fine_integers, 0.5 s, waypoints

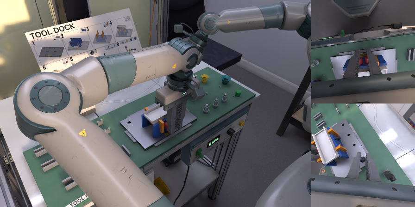R 607 -85 946, 8 54 -84, 77 -56 -29, 15. L 453 19 924, 0 0 -100, -2 100 0, 22. Base. Camera 60 400 1485, 60 -46 -65, -60 -80 2
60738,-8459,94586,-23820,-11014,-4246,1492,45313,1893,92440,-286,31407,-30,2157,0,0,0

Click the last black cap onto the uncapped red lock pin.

60362,-3039,94812,-24338,-8647,829,0,45315,1925,92436,-283,31412,-40,2157,-9,8,1
